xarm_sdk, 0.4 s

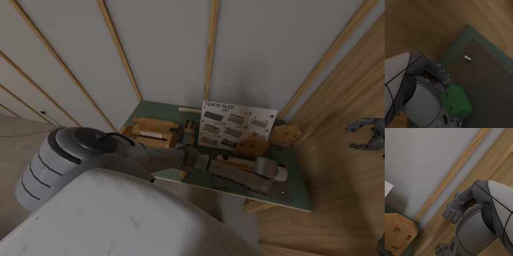R 651 -301 1202, 39 11 -91, 88 24 41, 43, tips 14 21 134, 26 81 135, 7 81 135, -11 43 71. L 540 -189 871, 30 8 -95, -37 93 -4, 45, tips 13 -19 134, 26 -80 136, 7 -81 135, -11 -47 60. Base. Head 33 51. Camera 119 39 1582, 52 34 -78, 55 -84 0
right.set_servo_cartesian([651.4, -300.7, 1202.1, 156.1, 0.1, 105.4])
right.set_gripper_position(355)
right.move_thumb(13.8, 21.2, 133.8)
right.move_index(25.8, 80.8, 135.5)
right.move_middle(7.0, 80.6, 135.1)
right.move_ring(-11.0, 43.5, 71.2)
left.set_servo_cartesian([540.2, -189.0, 871.3, -177.9, 18.0, -157.6])
left.set_gripper_position(370)
left.move_thumb(13.4, -19.2, 133.9)
left.move_index(26.3, -80.4, 135.6)
left.move_middle(6.9, -80.8, 135.4)
left.move_ring(-11.0, -47.0, 60.0)
base.move(0.0, 0.0, 0.0)
head.move(33.1, 51.3)

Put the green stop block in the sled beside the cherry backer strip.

right.set_servo_cartesian([651.4, -300.5, 1202.2, 156.1, 0.1, 105.4])
right.set_gripper_position(354)
right.move_thumb(13.7, 20.8, 134.6)
right.move_index(25.9, 81.1, 135.5)
right.move_middle(6.9, 80.8, 135.4)
right.move_ring(-11.0, 43.5, 70.7)
left.set_servo_cartesian([540.2, -189.0, 871.4, -177.9, 18.0, -157.7])
left.set_gripper_position(427)
left.move_thumb(13.1, -15.2, 134.0)
left.move_index(26.4, -84.8, 135.7)
left.move_middle(7.0, -85.3, 135.6)
left.move_ring(-11.0, -46.4, 60.4)
